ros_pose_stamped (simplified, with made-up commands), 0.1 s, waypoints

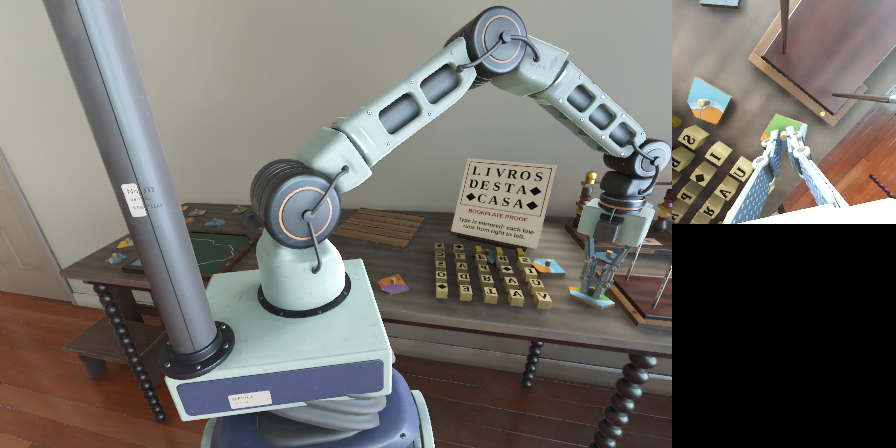R 115 -604 47, 0 -1 -100, -84 -54 0, 11. Base. Camera -397 -31 488, 91 -6 -42, -9 -99 -7
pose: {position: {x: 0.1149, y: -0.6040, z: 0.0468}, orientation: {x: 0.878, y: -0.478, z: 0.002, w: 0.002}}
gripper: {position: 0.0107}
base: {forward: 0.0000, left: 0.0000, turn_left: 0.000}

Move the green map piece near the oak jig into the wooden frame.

pose: {position: {x: 0.1175, y: -0.5980, z: 0.0632}, orientation: {x: 0.878, y: -0.478, z: -0.001, w: -0.001}}
gripper: {position: 0.0066}
